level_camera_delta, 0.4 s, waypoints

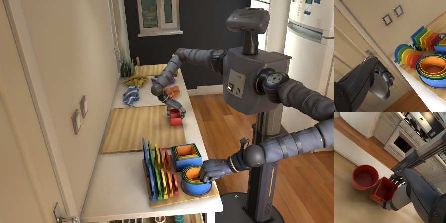R 8 829 1575, 0 100 0, 100 0 5, 64, tips 15 6 125, 21 85 125, 4 85 125, -13 86 122, -27 82 109. L 105 721 833, -31 94 14, 94 33 -13, 0, tips 21 -44 80, 17 -47 124, 6 -43 75, -10 -40 66, -22 -38 60. Base. Camera 894, -2 45 89, 100 5 0

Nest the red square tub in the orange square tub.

R500486500500500500485t500513500i500491500m500494500r500498500l500498500 L500499500t500500500i499499500m499500501r500500500l500500500 B500500501
